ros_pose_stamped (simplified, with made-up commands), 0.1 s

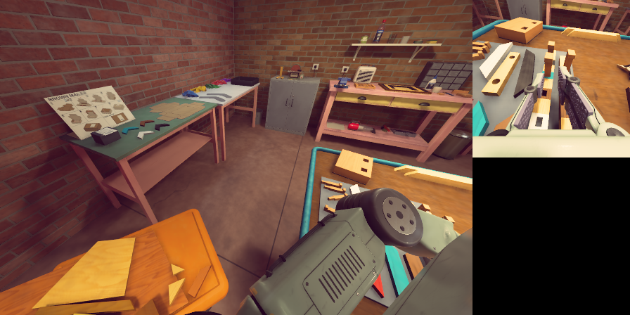R 142 -737 87, 58 -72 -38, -75 -65 9, 25. Base. Head -29 36. Camera 233 -42 578, 71 -39 -58, -48 -88 0
pose: {position: {x: 0.1418, y: -0.7372, z: 0.0865}, orientation: {x: 0.765, y: -0.324, z: 0.490, w: 0.263}}
gripper: {position: 0.0251}
base: {forward: 0.0000, left: 0.0000, turn_left: 0.000}
head: {pan: -0.498, tilt: 0.621}

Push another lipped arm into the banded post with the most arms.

pose: {position: {x: 0.1420, y: -0.7202, z: 0.0945}, orientation: {x: 0.819, y: -0.276, z: 0.438, w: 0.247}}
head: {pan: -0.496, tilt: 0.622}
